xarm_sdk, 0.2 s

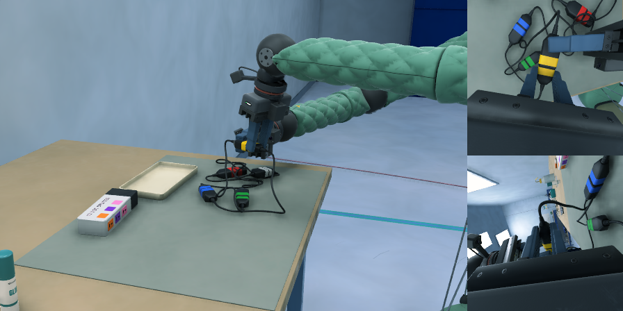R 747 613 119, 19 98 0, 0 0 -100, 19. L 702 640 129, 21 -10 -97, -45 -89 0, 27. Camera 370 1745 458, 32 -90 -29, -94 -34 2
right.set_servo_cartesian([746.8, 612.5, 119.5, -90.2, 0.1, -11.1])
right.set_gripper_position(147)
left.set_servo_cartesian([702.1, 640.2, 129.1, -179.7, -13.8, -26.6])
left.set_gripper_position(208)

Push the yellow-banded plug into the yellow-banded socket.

right.set_servo_cartesian([746.9, 612.0, 119.6, -90.2, 0.2, -11.0])
right.set_gripper_position(278)
left.set_servo_cartesian([701.0, 640.3, 129.4, -179.8, -13.6, -26.7])
left.set_gripper_position(10)
